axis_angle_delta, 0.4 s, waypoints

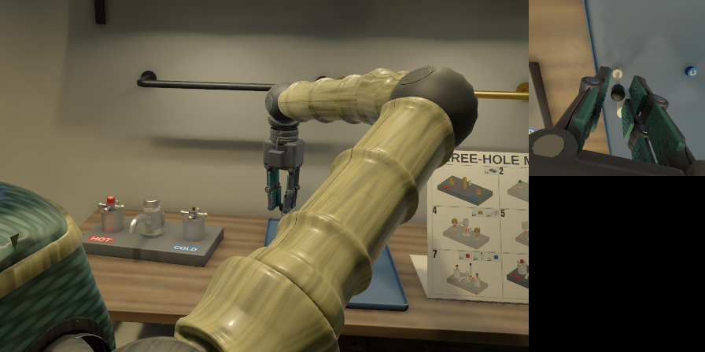R 888 -64 113, 0 0 -100, -12 -99 0, 24. Base. Camera -203 -393 536, 90 31 -30, 33 -94 2

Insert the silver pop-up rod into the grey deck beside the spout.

position: 0.0 0.0 0.1; gripper: 0.0
